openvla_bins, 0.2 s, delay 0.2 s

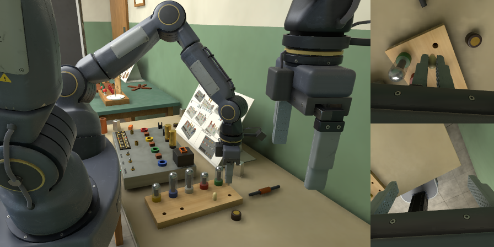R 146 41 361, -1 93 36, 1 36 -93, 110. L 135 168 844, 0 94 35, -8 35 -93, 12. Base. Camera 538, 1 -94 -35

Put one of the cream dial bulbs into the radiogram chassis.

128 128 128 128 128 128 255 105 107 147 129 62 103 18 128 128 128
